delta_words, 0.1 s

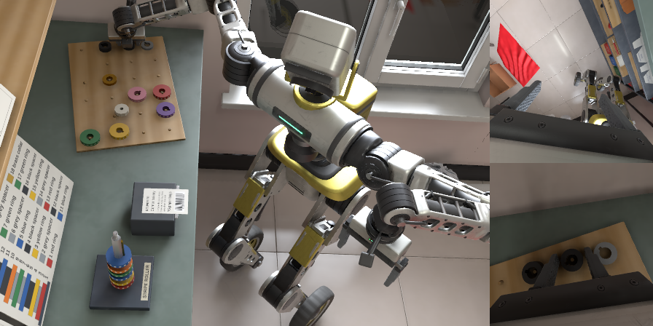R -260 1298 1493, -6 86 51, 99 -1 12, 49. L 346 1038 578, 0 100 0, -72 0 69, 110. Base. Camera 1323, 7 78 62, 100 -9 0

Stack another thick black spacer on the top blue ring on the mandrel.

R right 0 close 40 L right 0 B500500500
